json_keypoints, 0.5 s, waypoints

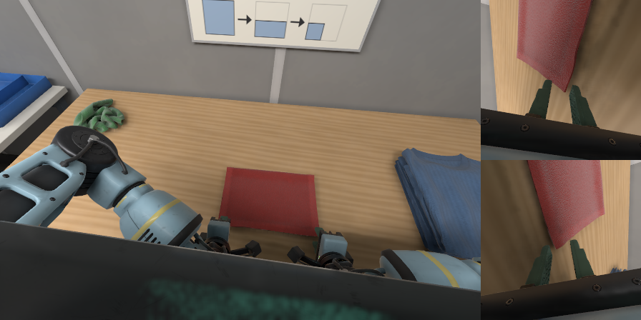R 340 -162 847, 74 1 -67, 67 -1 74, 29. L 337 93 845, 74 5 -67, -67 0 -74, 29. Base. Head 8 50. Camera 89 10 1436, 64 9 -77, 14 -99 0
{"right": {"points": [250.7, -162.8, 927.1, 323.2, -161.7, 828.4, 356.3, -162.2, 865.1]}, "left": {"points": [248.8, 86.8, 925.8, 321.1, 92.9, 827.1, 353.9, 92.9, 863.2]}, "base": [0.0, 0.0, 0.000], "head": [0.140, 0.874]}

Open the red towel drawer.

{"right": {"points": [253.7, -183.4, 970.5, 315.1, -182.1, 864.4, 352.6, -182.5, 898.1]}, "left": {"points": [251.6, 114.5, 969.8, 312.5, 114.5, 863.5, 349.7, 114.5, 896.4]}, "base": [0.0, 0.1, 0.000], "head": [0.139, 0.874]}
